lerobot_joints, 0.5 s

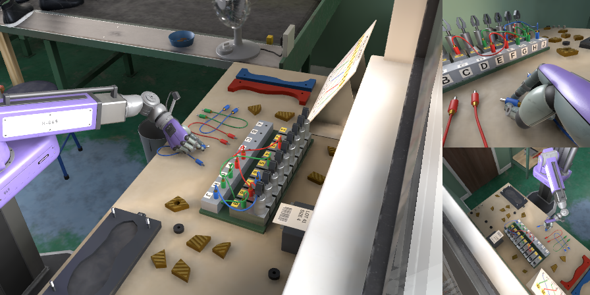R joints -61 73 71 -62 -69 153, 499 450 10, 61 36 -71, 57 -82 8, 0, tips 20 36 120, 17 59 122, 7 33 78, -8 29 72, -16 30 62. Torso joints 590. Base. Camera 1101 -645 962, -34 71 -61, 92 40 -4
{"j1.pos": -61.0, "j2.pos": 73.4, "j3.pos": 70.9, "j4.pos": -62.4, "j5.pos": -68.8, "j6.pos": 152.6, "grip.pos": 0, "thumb_x.pos": 20.3, "thumb_y.pos": 36.0, "thumb_z.pos": 120.2, "index_x.pos": 16.7, "index_y.pos": 59.4, "index_z.pos": 121.8, "middle_x.pos": 6.7, "middle_y.pos": 32.5, "middle_z.pos": 78.4, "ring_x.pos": -8.0, "ring_y.pos": 29.1, "ring_z.pos": 71.6, "little_x.pos": -15.5, "little_y.pos": 30.3, "little_z.pos": 61.6, "t1.pos": 589.9, "forward.pos": 0.0, "left.pos": 0.0, "turn_left.pos": 0.0}

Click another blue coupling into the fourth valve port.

{"j1.pos": -61.0, "j2.pos": 73.4, "j3.pos": 72.5, "j4.pos": -62.1, "j5.pos": -68.8, "j6.pos": 152.6, "grip.pos": 0, "thumb_x.pos": 16.9, "thumb_y.pos": 47.9, "thumb_z.pos": 116.2, "index_x.pos": 18.7, "index_y.pos": 43.7, "index_z.pos": 116.7, "middle_x.pos": 6.8, "middle_y.pos": 31.2, "middle_z.pos": 71.8, "ring_x.pos": -7.8, "ring_y.pos": 27.8, "ring_z.pos": 65.0, "little_x.pos": -15.7, "little_y.pos": 31.0, "little_z.pos": 58.6, "t1.pos": 589.4, "forward.pos": -0.1, "left.pos": 0.0, "turn_left.pos": 0.0}
